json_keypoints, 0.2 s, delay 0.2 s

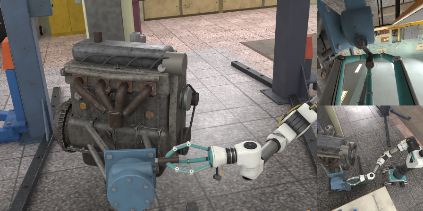R 837 201 889, 98 20 0, -15 76 63, 16, tips 0 -13 198, 11 7 198, -17 6 199. Camera 667 1348 1606, 15 -91 -40, -99 -14 -7
{"arm": {"points": [719.0, 176.7, 888.7, 839.3, 186.7, 877.2, 833.8, 214.4, 899.9], "thumb": [0.0, -13.0, 198.3], "index": [10.7, 6.6, 198.2], "middle": [-16.6, 6.4, 199.2]}}

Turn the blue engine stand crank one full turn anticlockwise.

{"arm": {"points": [712.0, 204.1, 839.0, 836.2, 195.5, 850.3, 822.8, 261.2, 829.1], "thumb": [-1.0, 22.9, 182.2], "index": [-31.0, -17.7, 173.4], "middle": [35.4, -12.6, 171.2]}}
